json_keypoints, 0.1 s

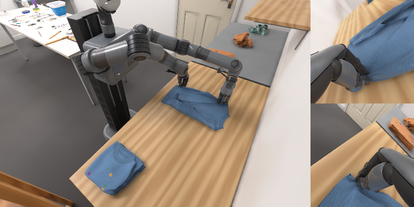R 410 223 17, 0 -8 -100, -7 99 -8, 0, tips 15 41 124, 23 45 123, 6 50 126, -13 48 121. L 699 201 19, 1 -10 -100, -9 99 -10, 0, tips 17 -36 125, 24 -51 125, 6 -50 125, -13 -48 121. Camera 720 -583 733, -38 57 -73, 85 53 -3
{"right": {"points": [409.9, 232.7, 136.7, 411.0, 213.5, 17.8, 409.5, 233.3, 16.3], "thumb": [15.2, 40.6, 123.8], "index": [23.3, 45.2, 123.0], "middle": [5.6, 49.9, 125.7], "ring": [-12.6, 47.6, 120.7]}, "left": {"points": [698.3, 213.0, 138.5, 698.3, 211.3, 18.1, 700.0, 191.5, 20.0], "thumb": [16.7, -36.0, 124.8], "index": [23.8, -51.3, 125.0], "middle": [5.6, -49.8, 125.3], "ring": [-12.7, -48.1, 121.4]}}

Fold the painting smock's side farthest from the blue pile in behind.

{"right": {"points": [410.9, 232.9, 134.8, 411.7, 213.6, 15.9, 410.3, 233.5, 14.3], "thumb": [23.0, 79.3, 101.9], "index": [21.6, 26.4, 112.1], "middle": [5.6, 35.6, 117.6], "ring": [-12.2, 47.5, 120.7]}, "left": {"points": [699.1, 213.8, 135.7, 698.6, 212.2, 15.2, 700.3, 192.4, 17.2], "thumb": [22.7, -79.6, 101.9], "index": [21.8, -28.4, 113.1], "middle": [5.6, -35.9, 117.5], "ring": [-13.2, -48.7, 121.2]}}
